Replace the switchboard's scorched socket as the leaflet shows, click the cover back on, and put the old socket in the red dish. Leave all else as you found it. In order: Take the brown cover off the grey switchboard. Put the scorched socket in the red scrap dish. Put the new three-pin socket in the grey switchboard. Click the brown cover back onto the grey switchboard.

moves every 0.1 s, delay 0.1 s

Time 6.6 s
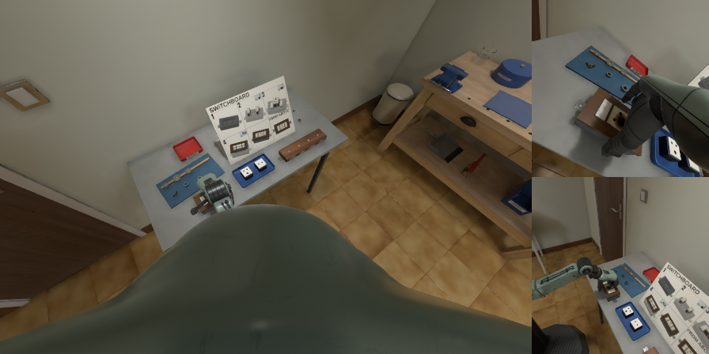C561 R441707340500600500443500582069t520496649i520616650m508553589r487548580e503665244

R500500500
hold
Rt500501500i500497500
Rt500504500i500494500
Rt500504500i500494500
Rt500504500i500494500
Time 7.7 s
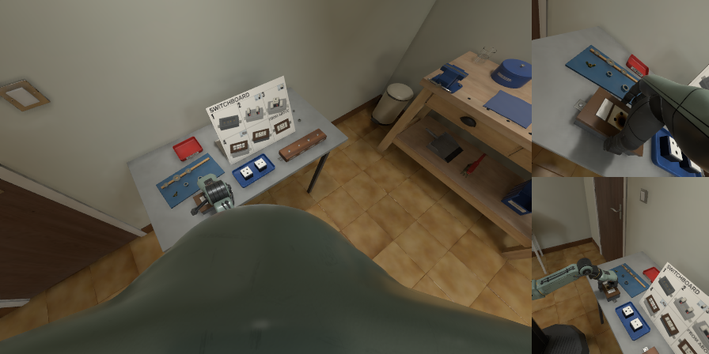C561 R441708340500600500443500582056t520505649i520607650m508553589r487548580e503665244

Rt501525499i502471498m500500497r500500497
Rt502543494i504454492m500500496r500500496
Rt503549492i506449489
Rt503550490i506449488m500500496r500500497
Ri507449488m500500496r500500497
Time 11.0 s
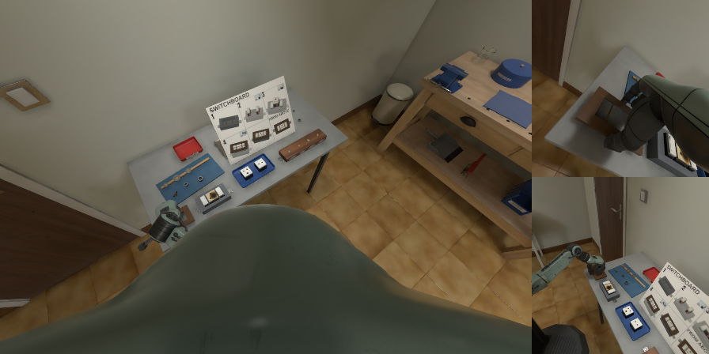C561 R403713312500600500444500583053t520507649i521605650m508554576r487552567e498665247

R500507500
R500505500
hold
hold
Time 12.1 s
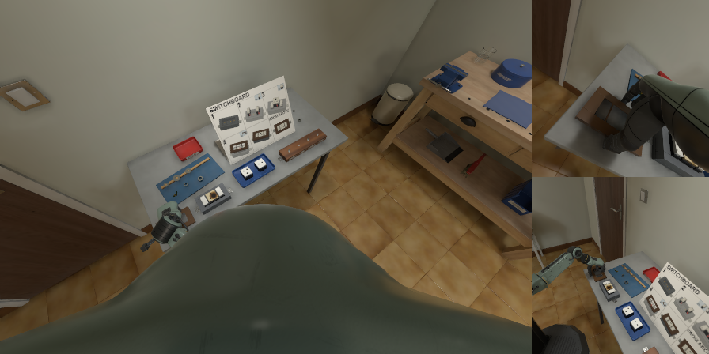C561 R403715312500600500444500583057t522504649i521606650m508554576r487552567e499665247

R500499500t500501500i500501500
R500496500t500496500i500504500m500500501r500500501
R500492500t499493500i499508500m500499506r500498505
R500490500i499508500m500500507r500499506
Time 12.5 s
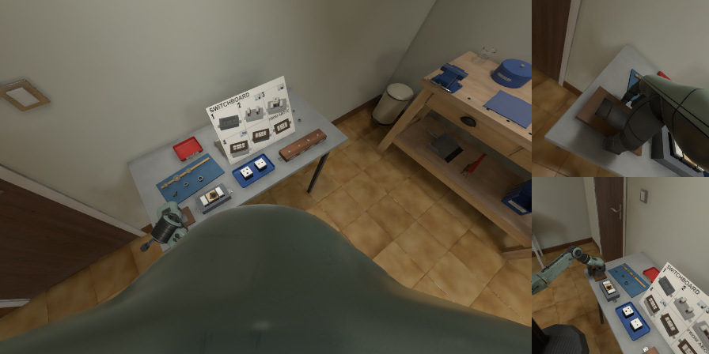C561 R403714312500600500444500583061t521502649i521609650m508554577r487552568e499665247

R500491500t499497500i499503500m500500507r500499506
R500495500t499500500m500500507r500499506
Rt499501500m500499506r500498505
Rr500498504
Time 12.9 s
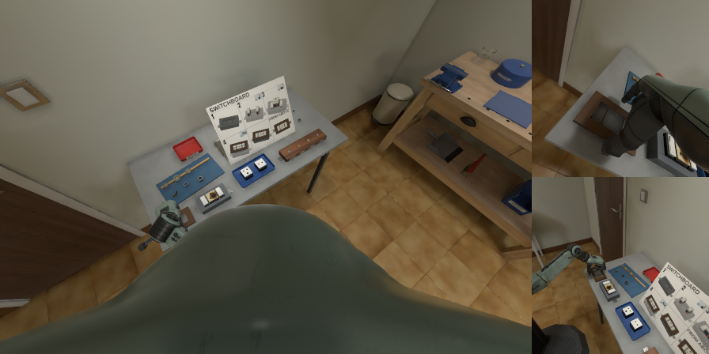C561 R403711312500600500444500583067t520497649i520614650m508553586r487550576e498665247

Rm500500502
R500499500t500502500i500497500r500500502
R501495501500500501500t500505500i500494500r500500501
R503489502501500502500t500508500i500491500
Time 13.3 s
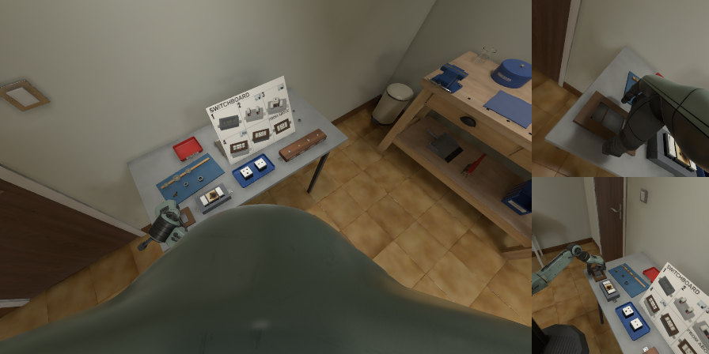C561 R403710312499600501444499583063t520500649i520611650m508553589r487549580e499665247

R509482505505500505500t499510500i499489499
R514476507508500509500t500509498i500489493
R519473509510500512500t500510491i501489487
R523473513511500513500t501511485i502491484
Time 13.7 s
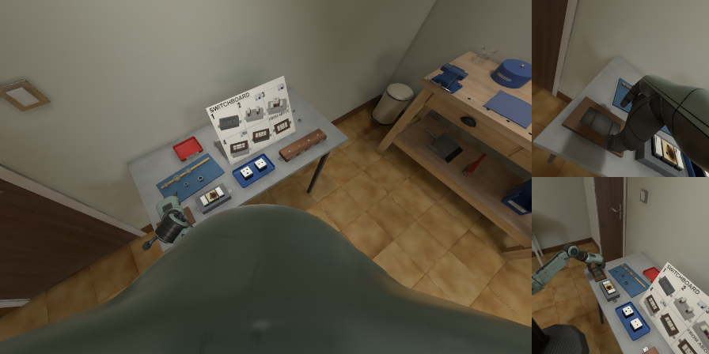C561 R407702315490599509444487582046t520511648i520598646m508553589r487549580e504665244

R527478519509500510500t502510483i501497492
R531484525507500505500t501505490i501498494
R535491530505501501500t501503494i501498497
R537498533503501498500t500500498i500498497
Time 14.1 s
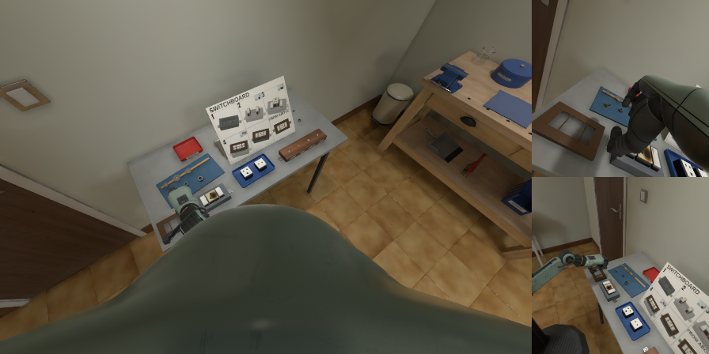C561 R421693327478595521447470579031t522522630i522590632m508553589r487549580e514664234

R534505529499501494500i500500499
R529510524495501492500
R524514518491500490500
R520515514488500489500
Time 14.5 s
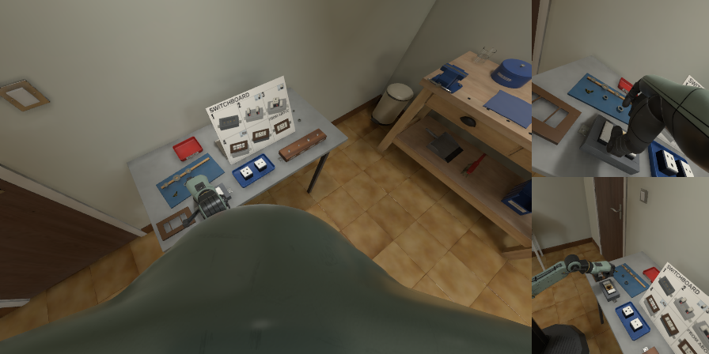C561 R435697337488598514444481581031t522522629i522590631m508553589r487549580e508664236

R515514511488500490500
R511512508491500492500
R507512504495501495500
R504512502498501497500
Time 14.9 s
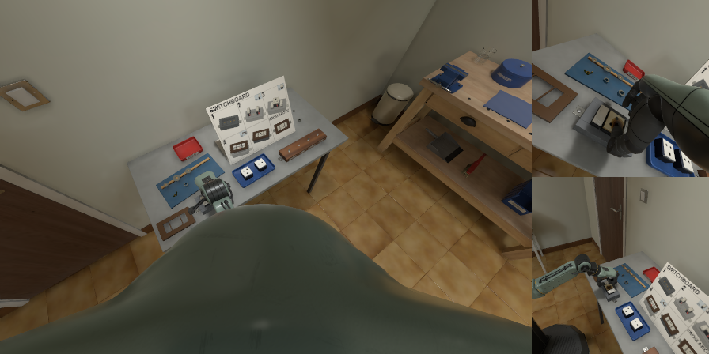C561 R440703340499600501443499582031t522522629i522590631m508553589r487549580e503665244

R502511501499500499500
R501512500
R500512500
R500510500
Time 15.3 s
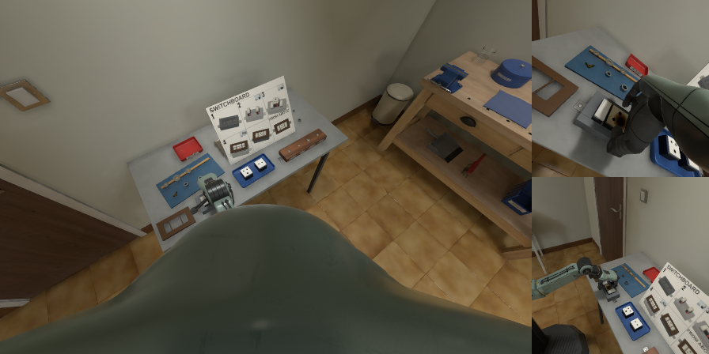C561 R441708340500600500443500582031t522522629i522590631m508553589r487549580e503665244

R500505499
hold
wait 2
Rt500502500i500498500
Rt501505500i501495500
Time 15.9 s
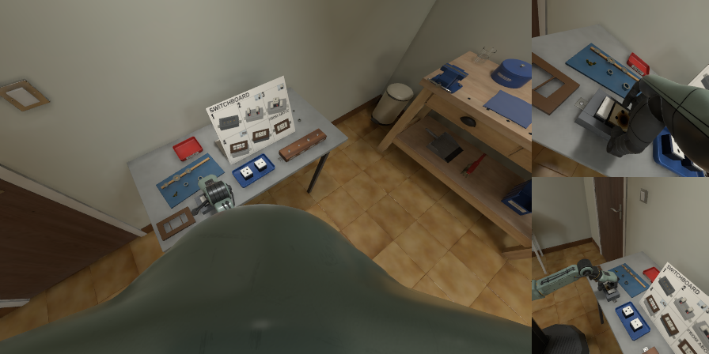C561 R441709340500600500443500582031t522522629i522590631m508553589r487549580e503665244

hold
Ri501495500
Rt500502500i500495500
Rt500503500i499500500
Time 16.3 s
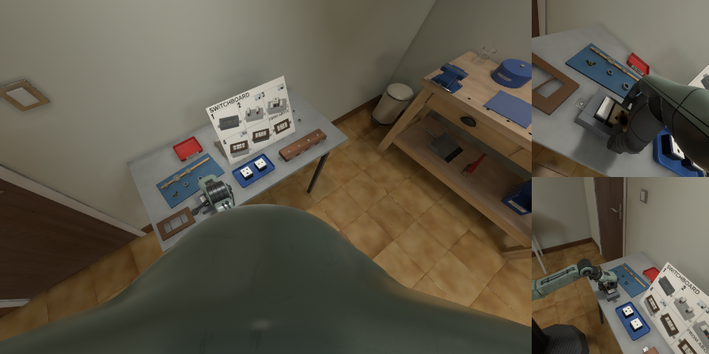C561 R441709340500600500443500582023t522527629i522585631m508553589r487549580e503665244

Rt500501499i500497499
Rt500503498i501495498m500500498r500500498
Rt500504498i501493498m500500496r500500496
Rt500505499i501493498
Rt500506498m500500496r500500497
Rt500507498i501492497m500500497r500501497
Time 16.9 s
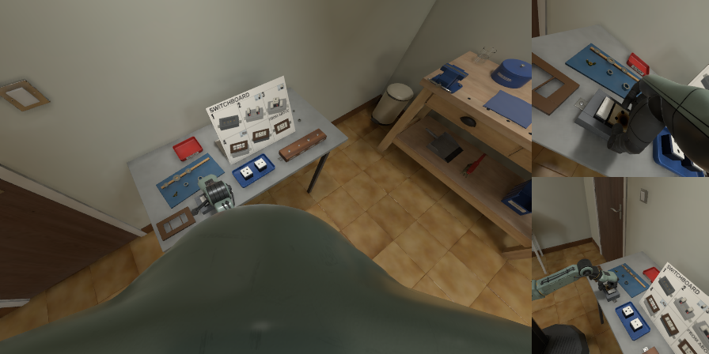C561 R441709340500600500443500583023t522527629i522585631m508553586r487549576e503665244

Ri501491497m500500497
Rt501508498m500500498r500501498
R500500500i502490497m500500498r500500498
R500499500t501509497i502489496m500500498
hold
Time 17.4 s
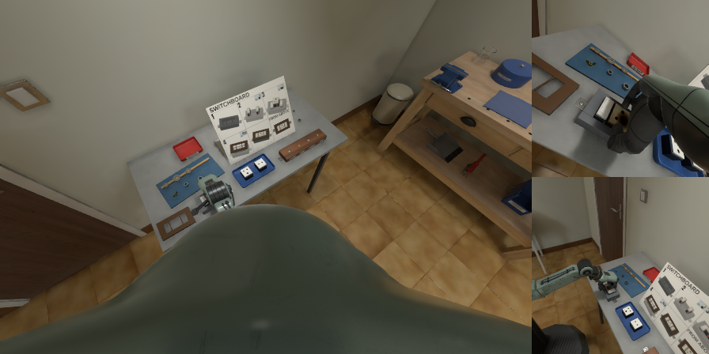C561 R441709340500600500443500582023t522527629i523585631m508553581r487550572e503665244

Rt500511497i501488496m500500498r500501499
hold
Rt500512496i502487495r500501498
hold
Rt501513496i503486495m500501499
hold
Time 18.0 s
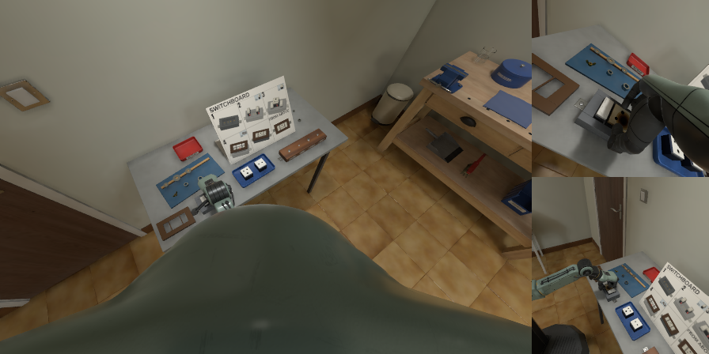C561 R441709340500600500443500582023t522527629i522585631m508553579r487551570e503665244

Rt501514495i502485494m500501498r500501499
R500499500
R500496500t501515494i502484493m500500498r500501498
R500491500
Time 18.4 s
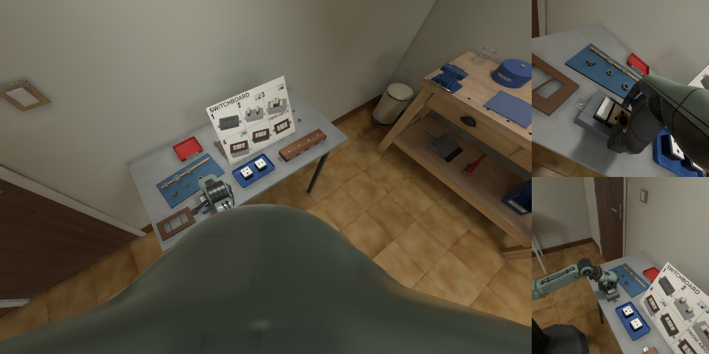C561 R441709340500600500443500583024t523527629i522585631m508554577r487552569e503665244

R500485500
R500480500
R499479501501500500500
R498481503503500501500
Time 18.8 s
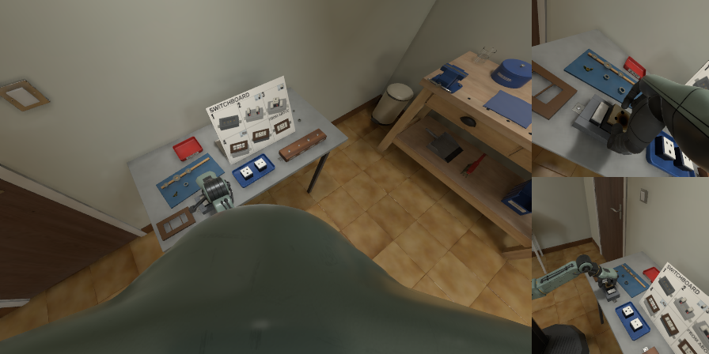C561 R441702340500600500444500583023t523527629i522584631m508554576r487552568e502665245

R496482507506500504500
R494482511510500507500
R492483513513500509500
R490483517515500509500
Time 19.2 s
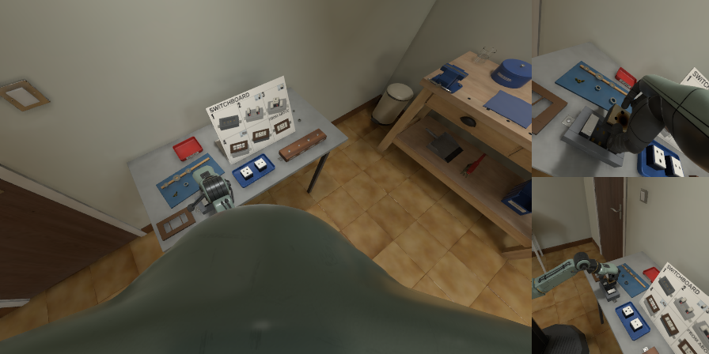C561 R438693345491599514444483581023t523527629i522584631m508554576r487552568e504665243

R486485524512501508500
R481490531508501506500
R477495540505501503500
R474498544503501502500
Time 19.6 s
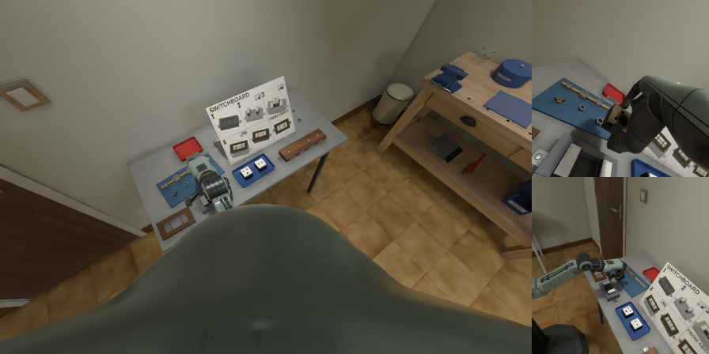C561 R431688357483595527447468579023t523527629i522584631m508554576r487552568e502665246

R473499545
R473500545502501501500
R473500545502501501500
R473499545502501501500
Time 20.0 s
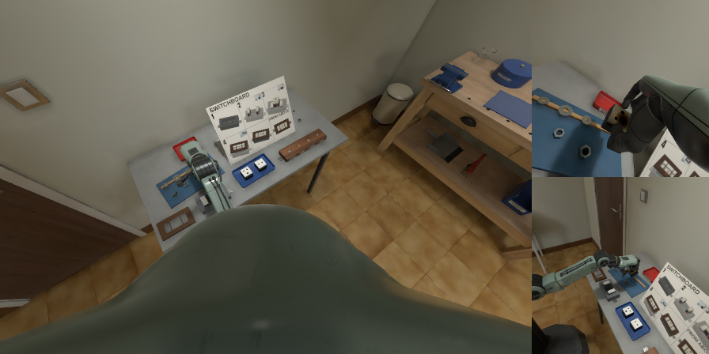C561 R417688379481594529449465579024t523527629i522584631m508554576r487552568e489661268

R473500546502501501500
R473502544
R477508538499500500500
R482514531496501498500
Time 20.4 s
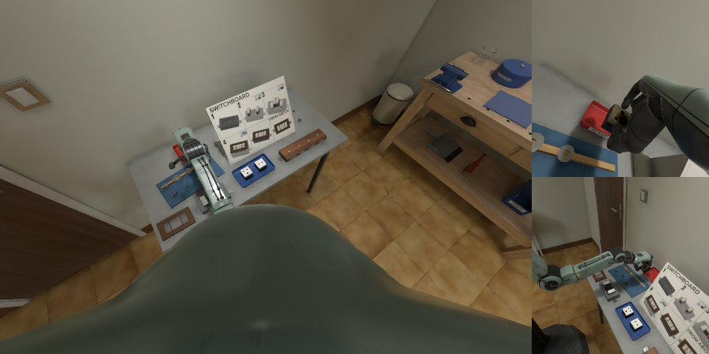C561 R405690398481594530449465579023t523527629i522584631m508554576r487552568e479653286

R485517527494501496500
R487518523494500496500
R489520519493500496500
R493519513494501496500
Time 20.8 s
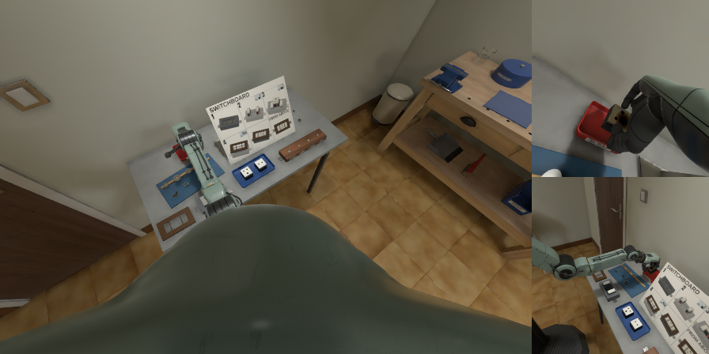C561 R400698408487597520448476582023t523527629i522584631m508554576r487552568e470642300

R497514506
R499508501
R500503499
Rt500515495
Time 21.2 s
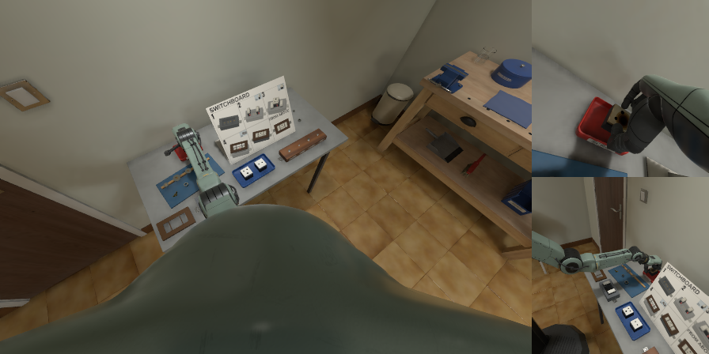C561 R399702410489598518448479583023t523527629i522584631m508554576r487552568e468639304

hold
hold
R500503500
R500508500
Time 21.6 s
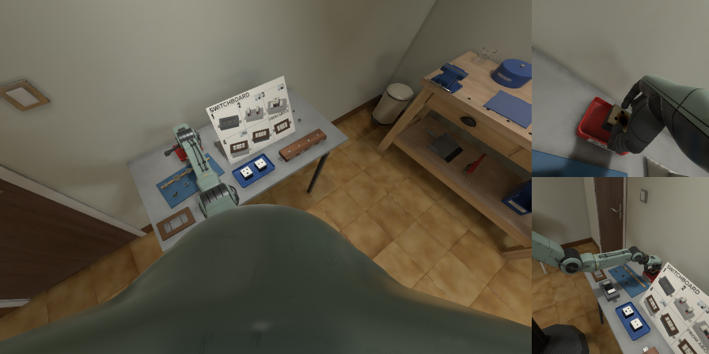C561 R399703410489598518448479583023t523527629i522584631m508554576r487552568e468639304

R500512500
R500515500
R500514500
R500511500
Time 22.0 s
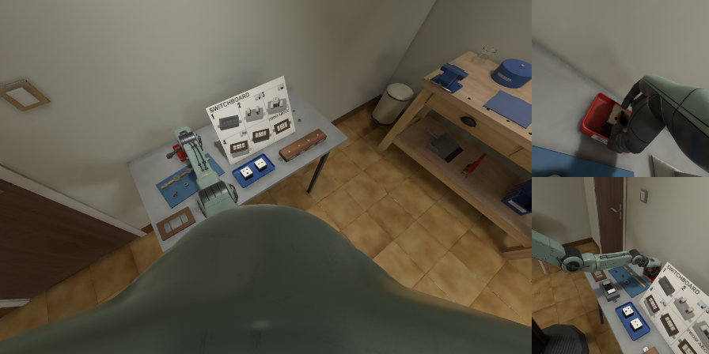C561 R399709410489598518448479583023t523527629i522584631m508554576r487552568e467637305

R501506500
hold
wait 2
R500501500t500511497i502488496
R500500500t500503499i501496499
